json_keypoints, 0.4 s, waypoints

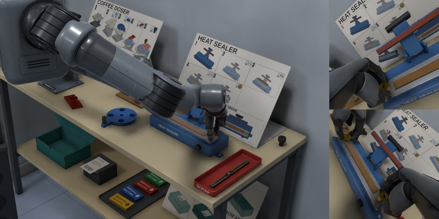R 592 -118 73, -1 -1 -100, 67 74 -2, 16, tips 16 30 123, 25 64 124, 6 62 123, -14 42 57. L 506 98 73, 1 -1 -100, -87 -50 0, 16, tips 17 -32 123, 25 -66 125, 6 -64 124, -13 -42 57. Base. Camera -170 -1378 1001, 37 79 -50, 91 -41 2
{"right": {"points": [593.2, -116.7, 193.0, 579.6, -131.4, 73.3, 604.0, -104.4, 72.7], "thumb": [15.8, 30.5, 123.2], "index": [25.1, 64.3, 124.0], "middle": [5.6, 62.4, 123.3], "ring": [-13.5, 42.3, 56.8]}, "left": {"points": [504.7, 99.1, 193.1, 489.9, 89.1, 73.0, 521.4, 107.2, 73.2], "thumb": [17.4, -31.9, 122.9], "index": [25.2, -66.0, 124.5], "middle": [5.6, -63.5, 123.7], "ring": [-13.5, -42.3, 56.8]}, "base": [0.0, 0.0, 0.000]}

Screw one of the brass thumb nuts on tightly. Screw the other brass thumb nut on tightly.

{"right": {"points": [595.2, -115.4, 191.4, 583.6, -118.0, 71.5, 604.9, -114.6, 71.3], "thumb": [18.9, 50.3, 116.9], "index": [24.2, 56.1, 122.0], "middle": [5.6, 56.9, 121.0], "ring": [-13.3, 42.0, 57.0]}, "left": {"points": [504.6, 99.1, 191.9, 494.3, 99.1, 71.8, 515.9, 95.6, 72.0], "thumb": [18.9, -50.0, 116.7], "index": [24.4, -55.5, 121.6], "middle": [5.6, -55.6, 120.7], "ring": [-13.3, -41.5, 57.2]}}
